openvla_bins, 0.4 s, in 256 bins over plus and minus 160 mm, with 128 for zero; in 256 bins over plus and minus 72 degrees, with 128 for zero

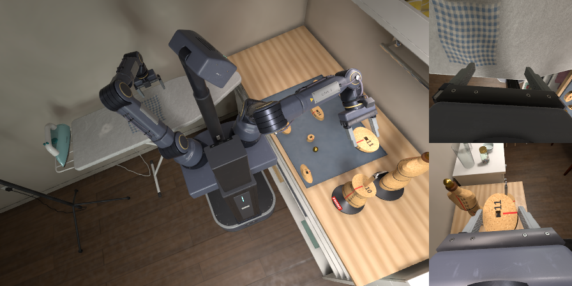R 543 -16 875, 39 90 19, -92 40 -1, 76. L -333 -282 1312, 19 45 87, 92 -38 0, 110. Base. Camera 1260, -19 -45 -87

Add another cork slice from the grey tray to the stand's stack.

137 176 105 128 129 130 167 128 128 128 128 128 128 255 128 128 128
